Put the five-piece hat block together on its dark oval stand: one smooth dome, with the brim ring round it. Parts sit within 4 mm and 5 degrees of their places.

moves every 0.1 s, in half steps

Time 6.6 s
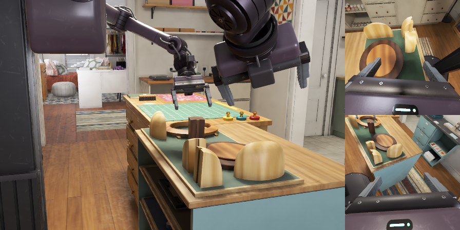C512 R538518386537561571593471477110e448431348 L517550529514566426401507487110e441468596

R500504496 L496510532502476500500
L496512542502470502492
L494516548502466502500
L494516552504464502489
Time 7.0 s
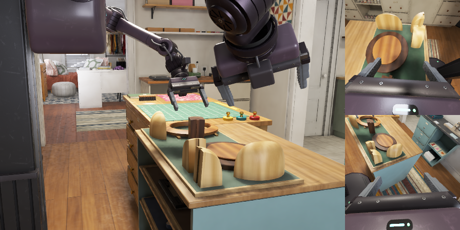C512 R538518386537561571593471477110e448431348 L516553539530567433407506464102e430468599

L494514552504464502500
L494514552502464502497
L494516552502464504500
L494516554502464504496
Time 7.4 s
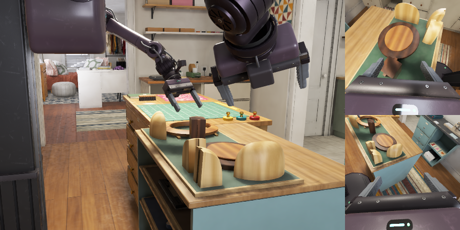C512 R538518386537561571593471477110e449431348 L515555550544569443418505443096e420468600

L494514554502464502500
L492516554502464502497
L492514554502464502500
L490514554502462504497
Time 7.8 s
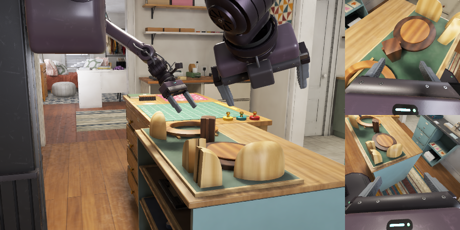C512 R538518386537561571593471477110e449431348 L513559564557571460439504421089e412466600

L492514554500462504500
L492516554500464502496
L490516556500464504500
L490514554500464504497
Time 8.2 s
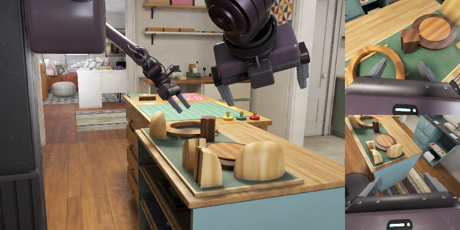C512 R538518386537561571593471477110e449431348 L511562575564573475460503408082e408465599

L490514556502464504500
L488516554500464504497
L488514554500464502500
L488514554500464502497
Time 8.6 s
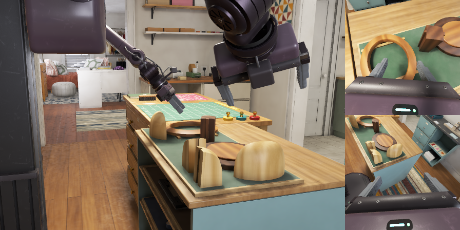C512 R538518386537561571593471477110e449431348 L509565590566575495490502400076e405465599

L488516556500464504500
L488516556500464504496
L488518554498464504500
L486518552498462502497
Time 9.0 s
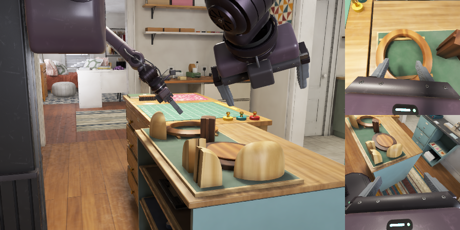C512 R538518386537561571593471477110e449431348 L506568601564577510515501401069e406465599

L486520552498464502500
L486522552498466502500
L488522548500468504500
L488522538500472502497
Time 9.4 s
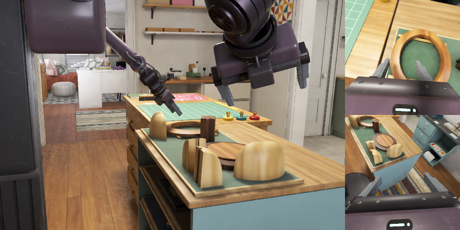C512 R538518386537561571593471477110e449431348 L503574615556578527543500410066e408467599

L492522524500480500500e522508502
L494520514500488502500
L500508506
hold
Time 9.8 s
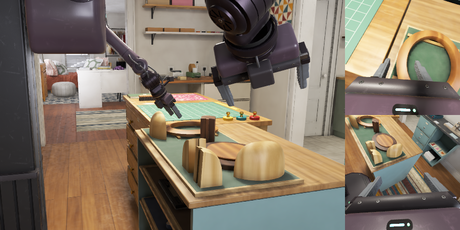C512 R538518386537561571593471477110e449431348 L502577619553579532552500415063e411468599

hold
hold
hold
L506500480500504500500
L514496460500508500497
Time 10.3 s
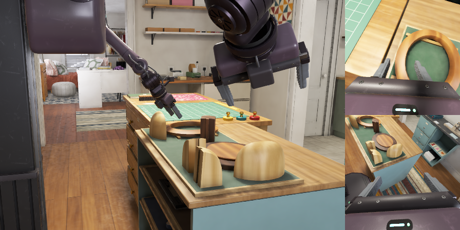C512 R538518386537561571593471477110e449431348 L503577618553579532551500414063e412468599

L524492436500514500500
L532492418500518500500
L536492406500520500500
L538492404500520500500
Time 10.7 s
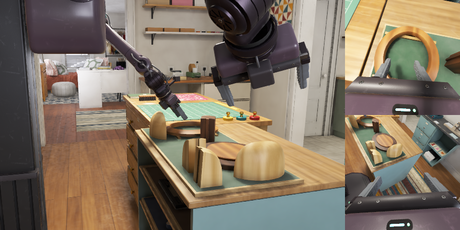C512 R538518386537561571593471477110e449431348 L511575600557579524538500408060e415470599

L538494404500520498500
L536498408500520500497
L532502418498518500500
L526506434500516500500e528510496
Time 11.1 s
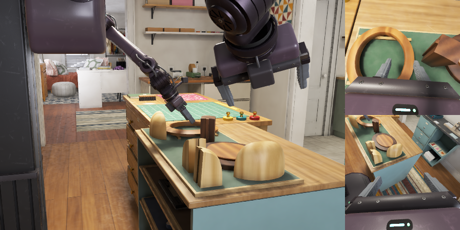C512 R538518386537561571593471477110e449431348 L518575581560579515525500403057e422474599

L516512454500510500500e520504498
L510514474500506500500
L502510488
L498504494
